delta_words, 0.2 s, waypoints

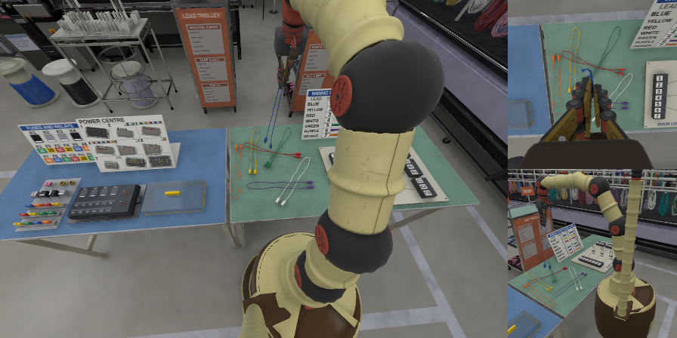R 110 409 660, -1 98 17, 100 0 7, 2. Base. Head -13 57. Camera 895, 0 84 54, 100 0 0

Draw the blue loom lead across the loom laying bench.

R right 0 close 2 B500500500
